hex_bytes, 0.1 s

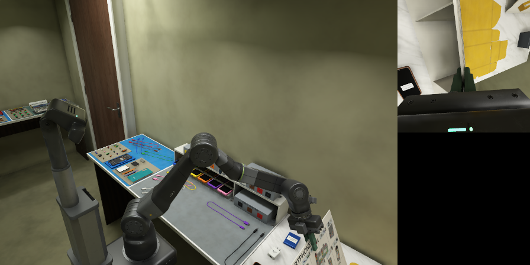R 434 771 647, 34 88 -33, 63 -48 -61, 3. Base. Camera 1013, 0 43 90, 100 -1 0

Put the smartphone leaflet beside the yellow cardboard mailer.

7F87F880E7F77F37FA9C5800800800
